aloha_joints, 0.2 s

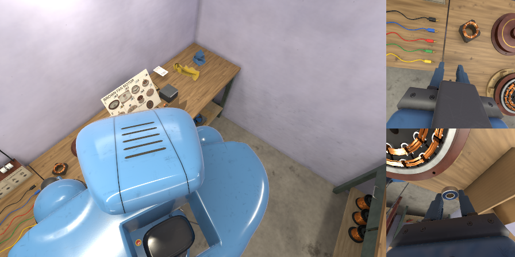R joints -26 21 67 -18 -100 133, 501 -88 85, -5 -36 -93, 95 -30 6, 39. L joints 28 -6 114 2 -82 -5, 448 402 166, 40 17 -90, 39 -92 0, 32. Torso joints 824. Base. Camera -177 44 1380, 45 -35 -83, -47 -88 11
[0.490, -0.097, 1.984, 0.041, -1.433, -0.082, 0.34, -0.451, 0.368, 1.163, -0.313, -1.739, 2.321, 0.41, 0.824, 0.000, 0.000, 0.000]

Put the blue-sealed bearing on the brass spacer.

[0.490, -0.096, 1.982, 0.040, -1.433, -0.082, 0.34, -0.543, 0.341, 1.307, -0.348, -1.754, 2.200, 0.00, 0.824, 0.000, 0.000, 0.000]
